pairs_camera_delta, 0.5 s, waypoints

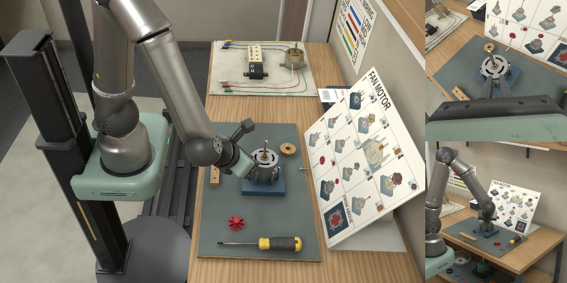R 103 51 919, 54 17 82, 61 59 -52, 15. Base. Camera 802, -2 -72 -69

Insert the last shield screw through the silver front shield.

position x=+29 y=-57 z=-36 rotation rx=+17.1 ry=+11.3 rz=+36.6 grip=+3 | base forward=+0 left=+0 turn_left=+0.0
